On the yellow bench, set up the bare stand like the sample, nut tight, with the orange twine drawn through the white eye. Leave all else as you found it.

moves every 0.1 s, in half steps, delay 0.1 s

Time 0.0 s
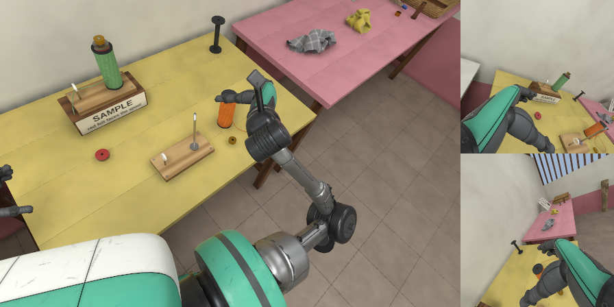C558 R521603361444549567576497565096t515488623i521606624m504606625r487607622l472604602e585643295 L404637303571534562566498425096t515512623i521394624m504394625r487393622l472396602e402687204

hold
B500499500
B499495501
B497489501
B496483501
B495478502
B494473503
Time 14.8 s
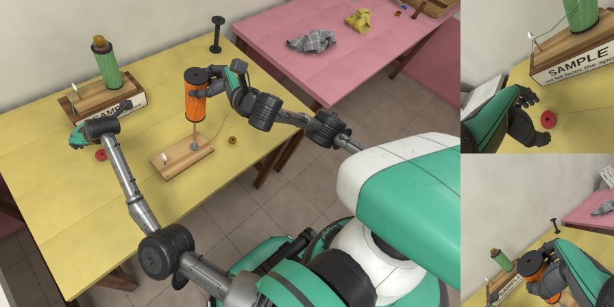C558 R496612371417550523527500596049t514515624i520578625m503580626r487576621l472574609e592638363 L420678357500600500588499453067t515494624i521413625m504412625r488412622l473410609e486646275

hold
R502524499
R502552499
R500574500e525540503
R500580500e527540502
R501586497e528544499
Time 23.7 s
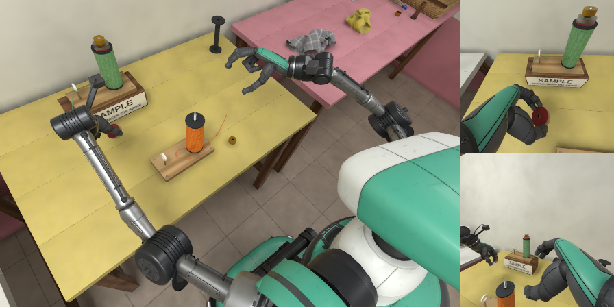C558 R521613385427563475438453562066t515506624i523588625m506587625r490540566l478539560e646636377 L438653358546582534586470458036t515480624i524430625m506428625r490459556l478458551e485645273

R417438482496450524500 L557440500532490449500
R413442479494450525500 L557442500532490449500e514532500
R412450473495452522500 L559440500533492448500
R419470462497462518500 L559440500534492450500
R434496452498478511500 L562440501534492450500
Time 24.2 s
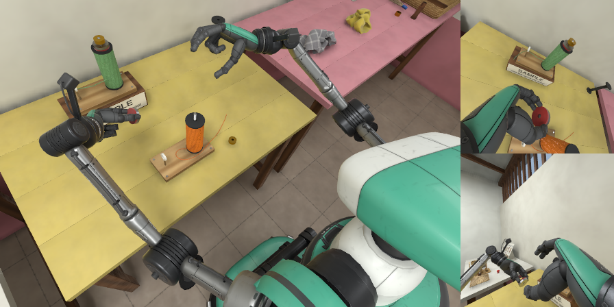C558 R499598378436547439426441531066t515506624i523588625m506587625r490540566l478539560e613636374 L454636359570542558570447453036t515480624i524430625m506428625r490457556l478458551e489653274

R458512460 L562442501532492449500
R483508480499500503500 L563440502532490449500e538544504
L564440504533490451500e530548483
L564442504534492452500e527548471
L559446503530494455500e523542469
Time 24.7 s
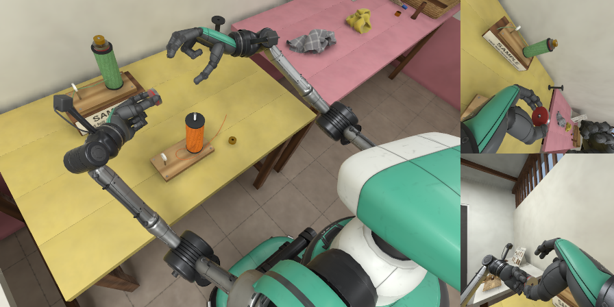C558 R489598370440543432426437524066t515506624i523588625m506587625r490540566l478539560e602636369 L470618360571490570548435441036t515480624i524430625m506428625r490457556l478458551e499665275

L552452503526494459500e518534469
L536468501518496472500e512524478
L517484501509498487500e505512490
hold
hold
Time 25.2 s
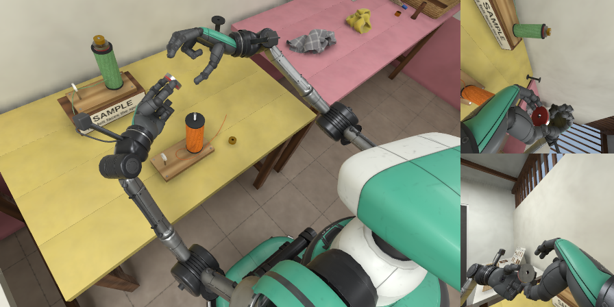C558 R489598371440543432427437525066t515506624i523588625m506587625r490540566l478539560e602636370 L480606360559457568532435431036t515480624i524430625m506428625r490457556l478458551e503672269

hold
R491506487
R479514475
R475518471
R478514473e492500495
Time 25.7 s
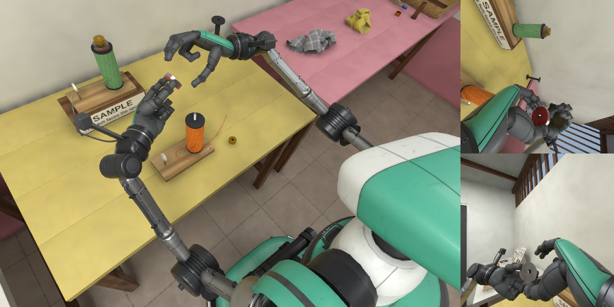C558 R487600368440543432426437525066t515506624i523588625m506587625r490540566l478539560e601637369 L480606361559457568532435431036t515480624i524430625m506428625r490457556l478458551e502672269

R488508481e496498498
R497502495500500500500e497498499
L502500499
R500500500
Rt500503500i500497500m500497500
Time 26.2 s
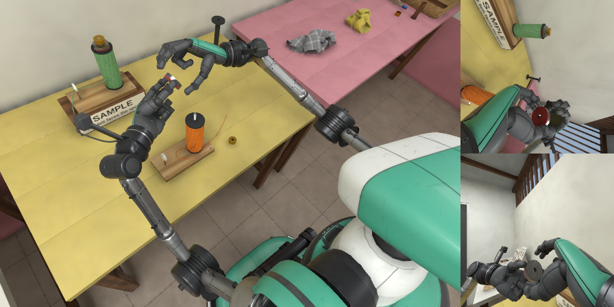C558 R484602365441543432426437525066t515506624i523588625m506587625r490540566l478539560e599637368 L480606361559457568532435431036t515480624i524430625m506428625r490457556l478458551e503672269

R502500499t500509500i500491500m500492500
R500502500t500512500i500488500m500488500
Rt500512500i500488500m500488500
Rt500510500i500489500m500488500
Rt500508500i500495500m500495500
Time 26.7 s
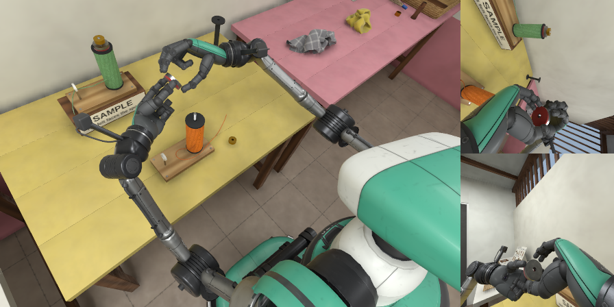C558 R483603365441543432426437525044t515517624i523576625m506576625r490540566l478539560e599638368 L480606360559457568532435431036t515480624i524430625m506428625r490457556l478458551e503672269

Rt500498500i500499500m501500500
Rt501507499i500497499m500497499r500500499l501500499
Rt501515496i499493498m500493497r500500497l501500497 Lt503479495
Rt502522495i499490498m499490497
Rr500500497
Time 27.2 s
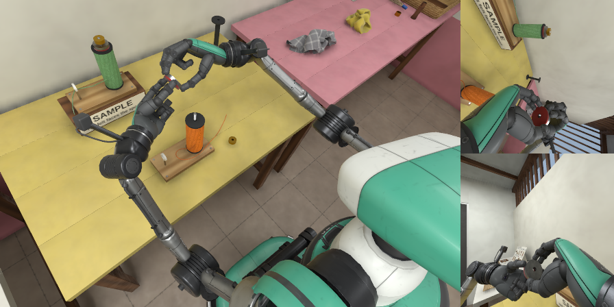C558 R483603365441543432426437525037t515520624i524572625m506572625r490540564l479539558e599638368 L480606361559457568532435431036t516480624i524430625m506428625r490457556l478458551e503672269

Rt501521495i499489498m500489497r500500497l501501497
Rm500489497
Rr500500497 Lt502484497i499508498m500509497
Rr500501497l500500498 Lt501495499i500503499m500503499
L499500498t500501500i500499500m500499500
Rr500501497l500500498 Lt500501500i500499500m500499500
L496502493t500501500i500498500m500498500
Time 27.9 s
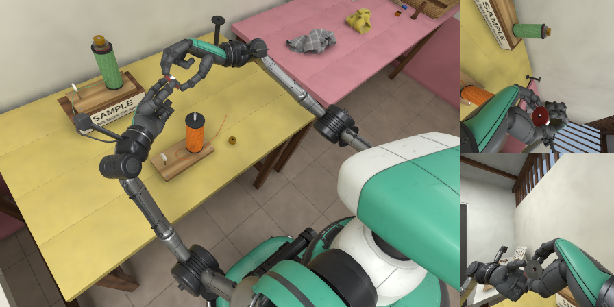C558 R483603365441543432426437525036t515520624i524571625m506571625r490541559l479540553e599638368 L480606360560457568532435431038t516481624i525429625m506428625r490457556l478458551e503672269

L479516475499500503500t500502500i500498500m500498500
R504498502502500499500r500501499l500501499 L463532457499502510500t500505500i500493500m500494500r500501501l500501501
R514498515509498492500 L457546451497504525500t500510500i499488500m500489500r500501502l500500503
R525502524519498485500 L461554458493506540500t500511500i499487500m500488500r500502506l500501503
R521524518531496478500r499501499l500501499 L469554470489506550500t499508500r500501504l501502506
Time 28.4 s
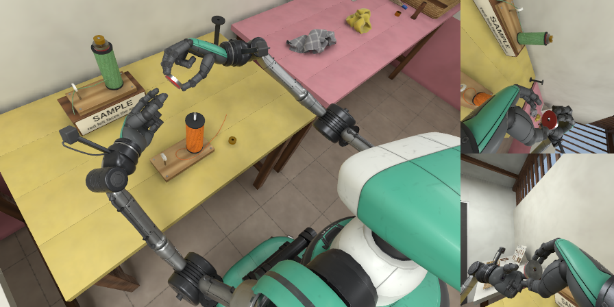C558 R485603366442546433425438523036t515520624i524571625m506571625r490542556l478541551e600636368 L474613353564463568537438431051t516486624i524421626m506421626r490458557l478459552e501673263

R509548504542494469500 L476550477489506554500r500503504
R501558494547494465500 L477550479489506554500r500501505l500500503
R499558491548494464500 L477550479489506554500l500500502
R501560490548494464500 L480550480489506554500r500499503
R502560492548494464500 L481548481489506554500
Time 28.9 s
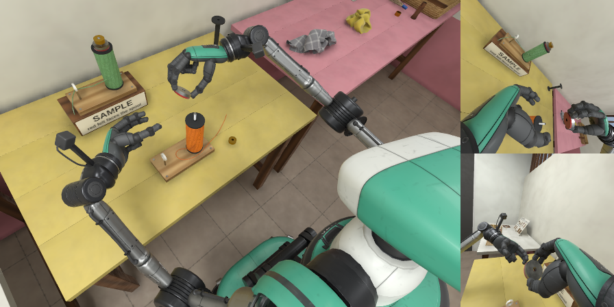C558 R488616368462580454410457500036t515520624i524571625m506571625r490543556l478542551e600626370 L467629347576503565559455433067t515495624i524413625m506413626r490460565l478460558e494670254

R506560494548494464500e482456490 L481548481488506555500r500500501l501500501
R512554497547494465500 L481548481488506555500
R525542506542494469500 L483550480489506554500
R530528509534496476500 L484548479489506554500
R521512508521498484500 L485550481489506554500
